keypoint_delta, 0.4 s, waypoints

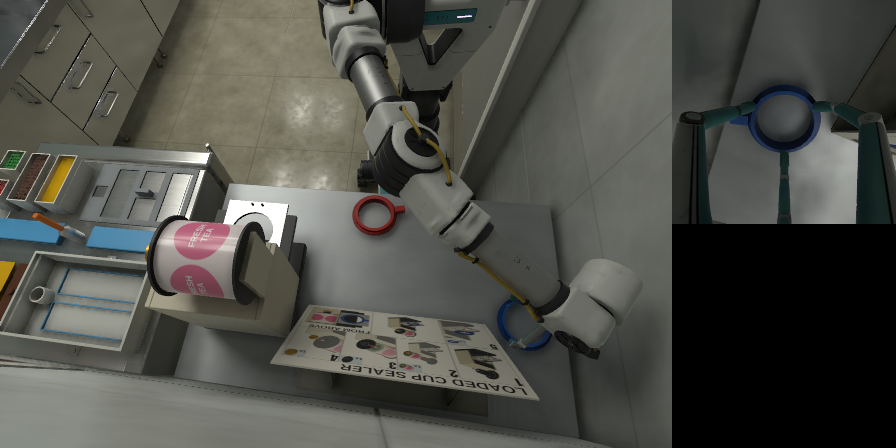R 358 860 131, 0 100 -1, -97 0 24, 98, tips 0 -55 199, 47 28 199, -48 29 199. Base. Camera 887, -8 91 41, 100 9 0

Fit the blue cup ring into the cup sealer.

R499488499487500506517500498t500518498i479487498m522484498 B500501500
